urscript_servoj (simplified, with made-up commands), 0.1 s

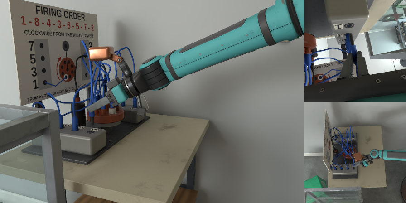R joints 33 7 105 70 30 -84, 793 -353 951, 87 -2 -48, 2 100 0, 10. Camera 571 387 1142, 5 -97 -22, -100 -5 0
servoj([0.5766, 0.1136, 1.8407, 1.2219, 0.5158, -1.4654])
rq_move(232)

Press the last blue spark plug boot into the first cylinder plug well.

servoj([0.5710, 0.1311, 1.8467, 1.2579, 0.5022, -1.5046])
rq_move(255)
